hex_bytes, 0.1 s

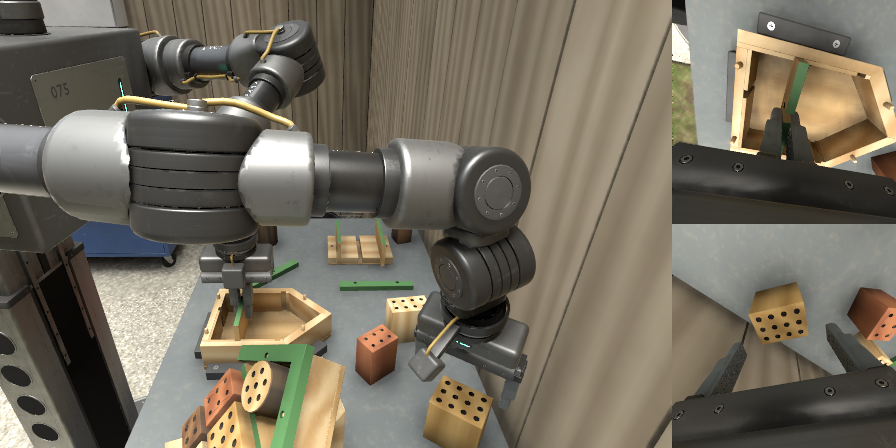R 170 425 367, 13 97 18, -84 1 55, 95. L -154 476 554, 0 100 -1, 100 0 3, 7. Base. Camera 1392, 1 48 88, 100 -1 0

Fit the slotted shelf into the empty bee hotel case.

80080080080080080022E7FD800837800800800FF4800800800
